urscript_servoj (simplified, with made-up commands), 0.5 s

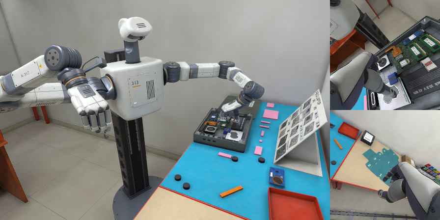R joints 148 77 -116 116 97 -79 29, 460 -340 337, 0 0 -100, 98 18 0, 15, tips 15 25 125, 15 68 125, 6 43 74, -10 41 66, -22 39 60. L joints 79 71 -84 102 118 -105 -117, 383 353 91, -1 0 -100, 88 47 0, 61, tips 15 4 125, 15 -100 126, 6 -44 74, -10 -40 66, -21 -39 60. Torso joints 632. Base. Camera 991 -495 628, -74 53 -41, 60 80 -5
right: servoj([2.5798, 1.3492, -2.0266, 2.0313, 1.6873, -1.3865, 0.5056])
right: rq_move(214)
right: set_thumb([0.015, 0.025, 0.125])
right: set_index([0.015, 0.068, 0.125])
right: set_middle([0.006, 0.043, 0.074])
right: set_ring([-0.010, 0.041, 0.066])
right: set_little([-0.022, 0.039, 0.060])
left: servoj([1.3788, 1.2307, -1.4721, 1.7816, 2.0609, -1.8254, -2.0401])
left: rq_move(94)
left: set_thumb([0.015, 0.004, 0.125])
left: set_index([0.015, -0.100, 0.126])
left: set_middle([0.006, -0.044, 0.074])
left: set_ring([-0.010, -0.040, 0.066])
left: set_little([-0.021, -0.039, 0.060])
set_torso([0.632])
set_base([0.000, 0.000, 0.0000])

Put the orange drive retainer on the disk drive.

right: servoj([2.5786, 1.3494, -2.0275, 2.0302, 1.6867, -1.3850, 0.5043])
right: rq_move(215)
right: set_thumb([0.015, 0.026, 0.125])
right: set_middle([0.006, 0.043, 0.075])
right: set_little([-0.021, 0.039, 0.060])
left: servoj([1.3847, 1.2065, -1.4583, 1.7595, 2.0956, -1.7788, -1.9315])
left: rq_move(108)
left: set_thumb([0.016, 0.001, 0.124])
left: set_index([0.015, -0.090, 0.125])
set_base([0.000, 0.000, 0.0003])
